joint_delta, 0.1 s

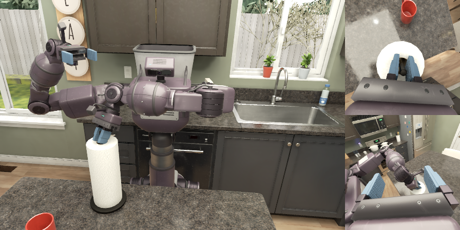R joints 35 78 33 130 -62 58 11, 366 -264 1496, 52 85 -11, 86 -52 1, 94. L joints 105 24 -72 103 -107 78 73, 500 -173 1218, 45 -28 -85, -52 -85 0, 18. Torso joints 272. Camera 1225 151 1636, -92 -7 -39, -8 100 2

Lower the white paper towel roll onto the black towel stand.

L500500500500500500500497
